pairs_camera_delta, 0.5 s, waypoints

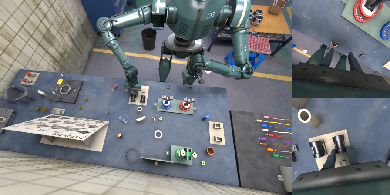R -90 -19 942, -2 63 78, -99 -11 7, 33. L 284 -102 890, 5 42 91, -99 16 -2, 46. Base. Camera 1697, -4 -41 -91

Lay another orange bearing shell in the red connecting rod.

R: position x=+0 y=+0 z=+0 rotation rx=+0.0 ry=+0.0 rz=+0.0 grip=-11 | L: position x=+27 y=-3 z=+15 rotation rx=+0.4 ry=-0.1 rz=-0.1 | base forward=+0 left=+0 turn_left=+0.0
